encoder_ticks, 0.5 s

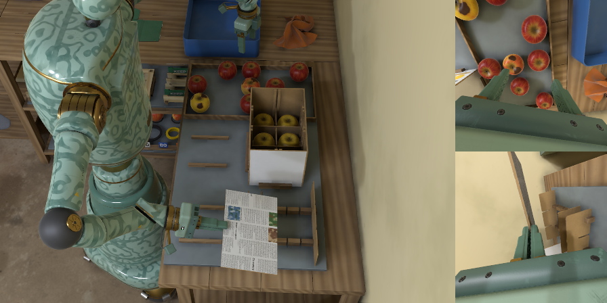R joints 3 91 -53 130 -37 -65 57, 407 -392 191, 97 1 -23, -23 0 -97, 3. L joints 87 64 -88 105 117 -103 49, 452 346 205, 1 -1 -100, 39 92 -1, 76. Torso joints 378. Base. Camera 483 -1120 1454, -5 61 -79, 100 5 -2
2081,3083,1442,3531,1623,1311,2699,3,3041,2782,1046,3238,3385,879,2605,76,378,0,0,2048

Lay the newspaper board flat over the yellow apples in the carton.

2294,2987,1607,3525,2223,1452,2127,0,3040,2782,1046,3237,3385,880,2604,76,378,0,0,2048
